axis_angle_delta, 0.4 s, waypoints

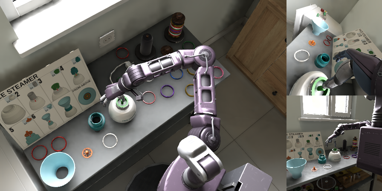R 460 -150 159, 0 2 -100, 68 74 1, 70, tips 13 -2 105, 19 80 106, 5 81 105, -8 34 55, -18 33 50. Base. Camera 167 222 1306, 16 -37 -91, -84 -53 7

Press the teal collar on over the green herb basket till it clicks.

position: 4.5 7.9 -6.1; rotation: -0.06 -0.02 -1.00 13.0; thumb: 0.0 0.0 0.0; middle: 0.0 0.1 0.0; ring: 0.0 0.0 0.0; little: 0.0 0.0 0.0
base: 0.0 0.0 0.0
